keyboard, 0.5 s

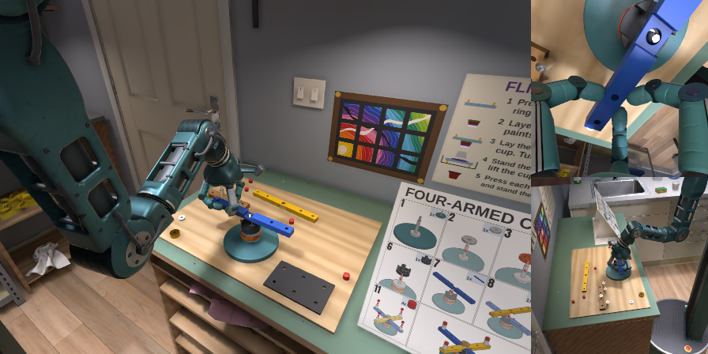R -109 450 603, -1 100 -4, -53 -4 -84, 24, tips 0 -26 136, 16 9 134, -14 8 135. Base. Camera 547, -1 50 87, 100 1 0

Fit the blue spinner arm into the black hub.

> a1 f7 k1 j1 x15 middle 0 0 -1
